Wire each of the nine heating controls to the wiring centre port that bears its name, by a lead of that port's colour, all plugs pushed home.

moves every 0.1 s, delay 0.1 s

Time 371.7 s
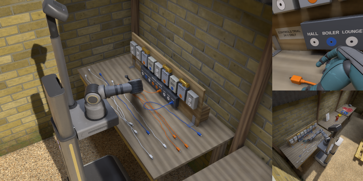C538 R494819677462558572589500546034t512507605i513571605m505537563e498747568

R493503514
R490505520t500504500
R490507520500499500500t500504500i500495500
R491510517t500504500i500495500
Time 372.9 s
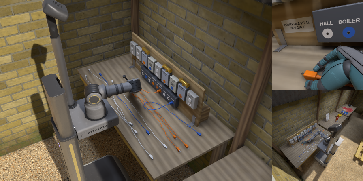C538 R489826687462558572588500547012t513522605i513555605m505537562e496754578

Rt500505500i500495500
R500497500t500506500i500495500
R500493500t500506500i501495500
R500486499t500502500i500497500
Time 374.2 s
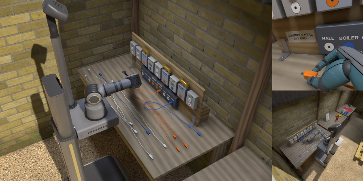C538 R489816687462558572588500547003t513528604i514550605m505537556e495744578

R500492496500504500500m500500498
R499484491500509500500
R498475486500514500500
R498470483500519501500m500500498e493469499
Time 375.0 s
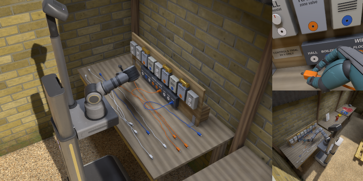C538 R489799678490558581599501511003t513528604i514550605m505537553e491727577

R505477478499522500500
R508481479499522500500
R511486479499523500500
R514491479499523501500
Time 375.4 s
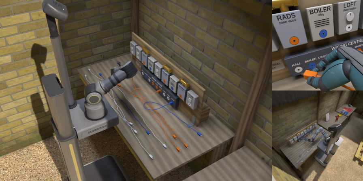C538 R492792669513559579598501483003t513528604i514550605m505537553e488721577

R518499478499522501500
R523506477499522500500
R526512478499522500500e505514507
R527516481499522500500
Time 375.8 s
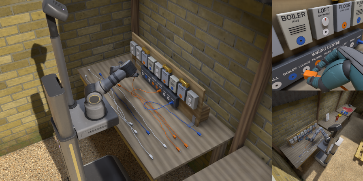C538 R501793661535560572590501455003t513528604i514550605m505537553e488723579

R527519486499522500500
R527521490499522500500
R527523495499522500500
R527525499499522500500
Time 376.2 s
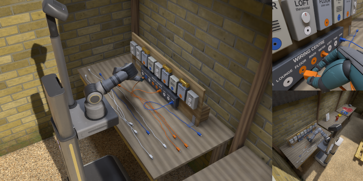C538 R512801657553561558573501432003t513528604i514550605m505537553e489731585

R526527503499522500500
R524527506499521501500t502511497m500501499
R520523505499517500500
R516518504500513500500
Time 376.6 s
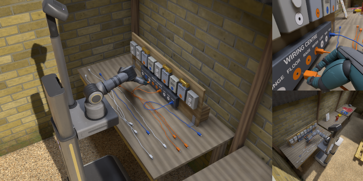C538 R520810658565563543555500416003t513528605i514549605m505537553e487741593

R509509502500507500500
R504503500
hold
hold
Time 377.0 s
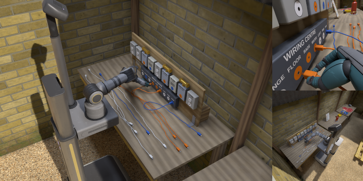C538 R523814658569563536547500412003t514528605i514549605m505538552e485747597

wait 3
R501499500500499500500
R502499501500497500500
R503499501
R504499501
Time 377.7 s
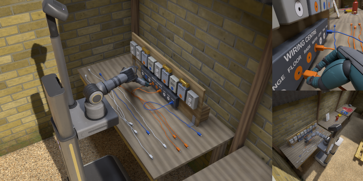C538 R524814659568563538549500413003t514528605i514549605m505538552e486746597

R504500502
R504500502
R504500502
R505499501
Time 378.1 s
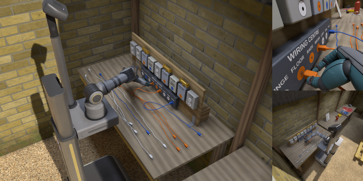C538 R525814660568563538549500413003t514528605i514549605m505538552e485747597

R505500501
hold
hold
hold
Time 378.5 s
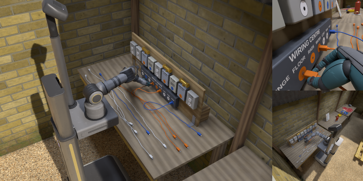C538 R525814660568563538549500413003t513528605i513549605m505538552e485747597

R504499502t503519493i503482492m500500501
R506500503t504528487i505474486
R508500505t505529486i506473485
R510500507
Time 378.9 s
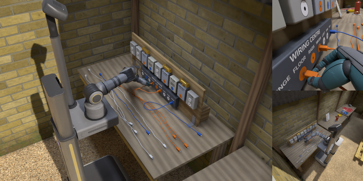C538 R526814660568563538549500413002t512528604i513549605m505538553e485747597

R511500508
R513500508t505527487
hold
R509501505
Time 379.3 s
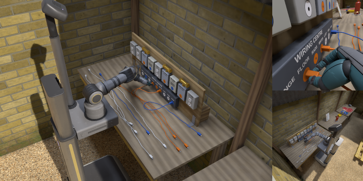C538 R528814662568563538549499413001t510531603i513550605m505538553e484748598

hold
hold
R506500503t504520491i504477490
R503499501t501507498i501492498
R502499500t500499500i500501500
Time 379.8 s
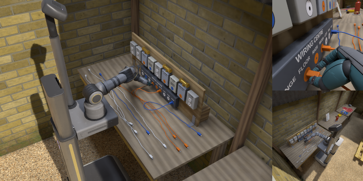C538 R527813662568563538549500413001t510530603i513551605m505538553e484748598

R501499500t500499500
R499500499t500499500i500502500
R496499498t500498500i500502500
R490492494t501494500i500505500m500500501e504494493
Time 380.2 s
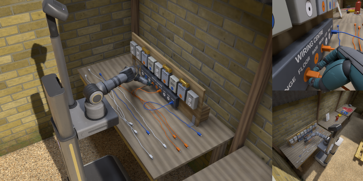C538 R527813661568563538549500413005t510528604i513553606m505538553e485747598

R483484490500499500500t502487500i500511499m500500502
R473477488500497500500t502483501i500515500m500499503
R466476489500493500500t502485501i500513500m500498507
R461483495501488500500
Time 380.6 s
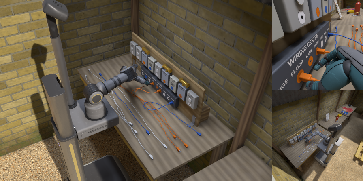C538 R520807658567563540552500414024t511515604i513566605m505537556e487740594

R460491501501483500500m500500505
R461498506501480500500m500501503
R462501508501478500500e500492496
R463502508501478500500m500500501e500494497
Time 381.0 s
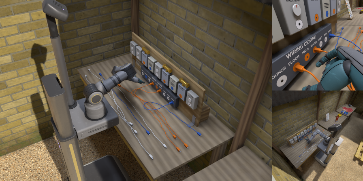C538 R504804659556562555569500428033t512508605i513570605m505537562e486735592

R464502509501478500500e499495499
R465502509501479500500
R465503510501479500500
R465502509501478500500
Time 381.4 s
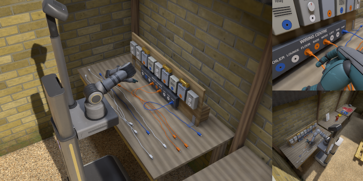C538 R490805663539561569587501450033t512508605i513570605m505537562e486733592

R465502509501478500500
R465503509501478500500
R466505510501479500500
R467507510501478500500
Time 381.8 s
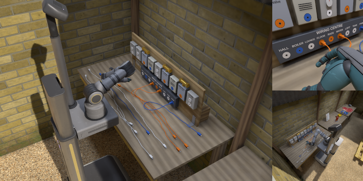C538 R476806667518560578597501476033t512508605i513570605m505537562e484731593

R469509509501478500500
R471512508501478500500e500506503
R472516508501479500500
R474519508502479500500
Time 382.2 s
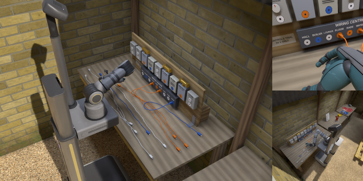C538 R463810670496559581600501504033t512508605i513570605m505537562e484732594

R476521507502480500500
R481519506501483500500
R487516504500487500500
R493509502500492500500
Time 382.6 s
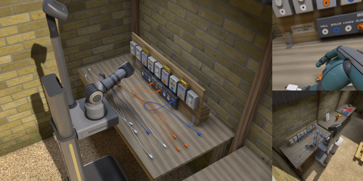C538 R454818673477558579596500528033t512508605i513570605m505537562e484736596

hold
hold
hold
R499501507t500501500i500497500
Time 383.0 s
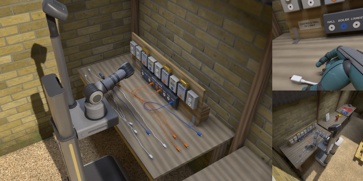C538 R452819673473558577594500533033t512508605i513570605m505537562e484737597

R496503514t500504500i500495500
R494505520
R494507521t500504500i500495500
R495510518t500504500i500495500
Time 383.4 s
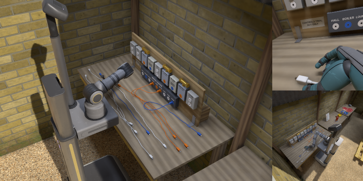C538 R450821680473558577595500533027t512511605i513566605m505537562e481740600

R496511513t500504500i500495500
R498511507t500504500i500495500
R500508503t500505500i500495500
R500505500t500505500i500495500
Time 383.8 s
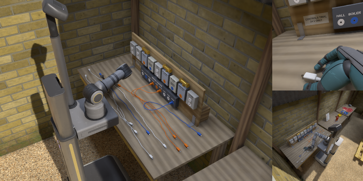C538 R449826684473558577595500533020t513516605i513560606m505537562e479744603

Rt500505500i500494500
Rt500505500i500494500
Rt500506500i500494500
Rt500506500i500494500
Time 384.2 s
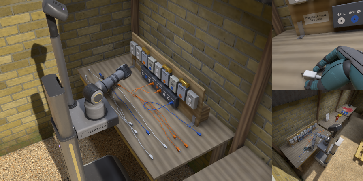C538 R449826684473558577595500533012t513521605i513554606m505537562e479745604

Rt500506500i501494500
R501496500t500506500i501494500
R501492500t500503500
R501486499t500505498i501494498
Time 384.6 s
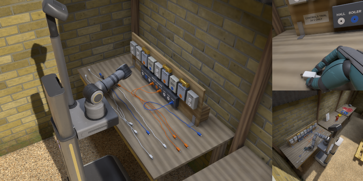C538 R449825684473558577595500533005t513526605i513549607m505537562e479744603

R501481499t500509497i501490496m500500497
R500477499t501513496i502488495
R500476500i501489496
R500484499t502514496i502489496m500500497
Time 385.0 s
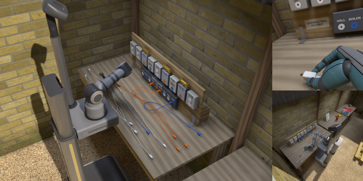C538 R449817684473558577595500533004t513526605i513548606m505537560e480738601

R501492500
Rt502513496m500500497e502502498
hold
Rm500500497
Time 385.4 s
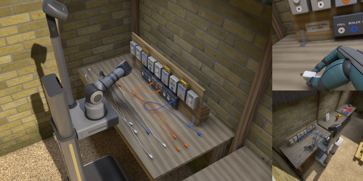C538 R449816684473558577595500533003t513526605i514548606m505537557e480737600

R500499499
R501498499
R506490498500503500500m500500498
R513479497500506500500
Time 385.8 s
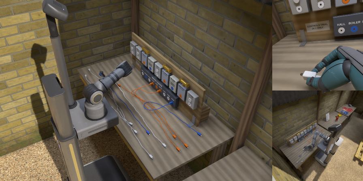C538 R450815684474558577595500532003t513526605i514548606m505537554e480736600

R522466496500510500500
R528457494500512500500
R532452493500514500500
R533451491500515500500e499467476
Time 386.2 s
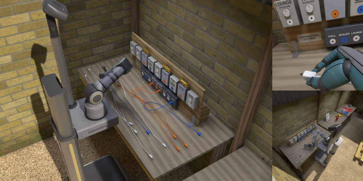C538 R460800682485558580598500518003t513526605i514548606m505537553e480725594

R535453488500516500500e498470474
R537457483500517500500e497472473
R540464476500518500500e496474472
R542471469500518500500e496477471
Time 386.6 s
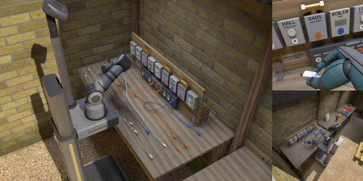C538 R472785678500558582600500499003t513527605i514548606m505537553e480716586

R542481463499518500500e497481472
R541490459499518500500e498485473
R540498456500517500500e499489475
R538505454500516500500e500492476
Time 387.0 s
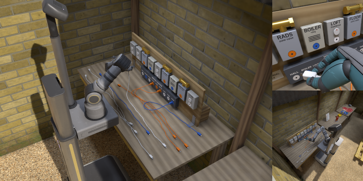C538 R490779662521558579596500474003t513527605i514548606m505537553e479708573

R537508453500515500500e500494477
R536509453499515500500e500496478
R537510453499515500500e501497479
R536510453499515500500e501498480
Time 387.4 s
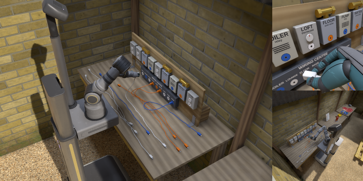C538 R504783644536559573590500456003t513527605i514548606m505537553e479706564

R536510453500515500500
R536510453500515500500
R537510453500515500500
R537510454499515500500e503503483
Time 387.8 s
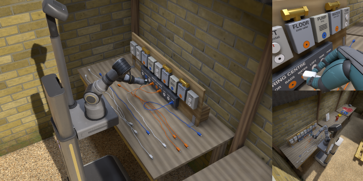C538 R519786627549559565580501439003t513527605i514548606m505537553e479705557

R536513458499515500500
R536517463499515501500
R535522474500515500500
R532527483500514500500
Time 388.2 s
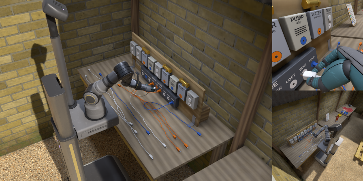C538 R533792612560559554566500425003t513527605i514548606m505537553e483709553

R528531493500512500500
R526532499499511500500
R524531503499510500500e521536515
R523531504500510500500
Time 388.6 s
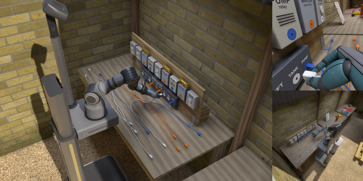C538 R543804611567560544554500416003t513527605i514548606m505537553e492722559

R520528504500508500500
R517523503500507500500
R510514502
R505506500500502500500
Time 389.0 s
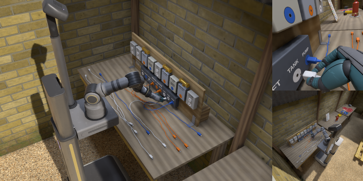C538 R550813612571560537546500411003t513527605i514548606m505537553e496732563

R501501500
hold
hold
R501499501
R502499502500499501500
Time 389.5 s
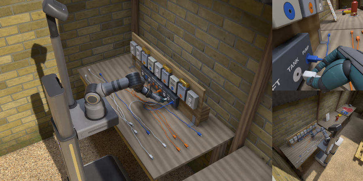C538 R550814612571560537546500411003t513527605i514548606m505537553e496732564

R502499502
R503499502
R504500501
R504500502
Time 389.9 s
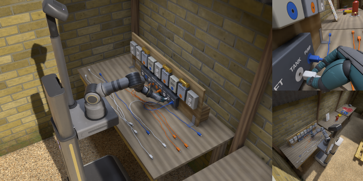C538 R551814613571560537547500412003t513527605i514548606m505537553e496732564

R504500502
R505499502
R504500502
Rt504512497i502488496m500501499
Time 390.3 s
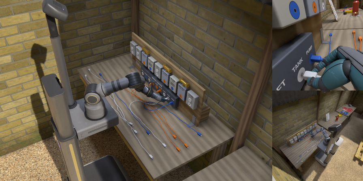C538 R552814614571560537547500412003t512527605i513548606m505537553e496732564

hold
hold
R504500503t504519493i503481492m500500501
R506500504t505528487i505472485
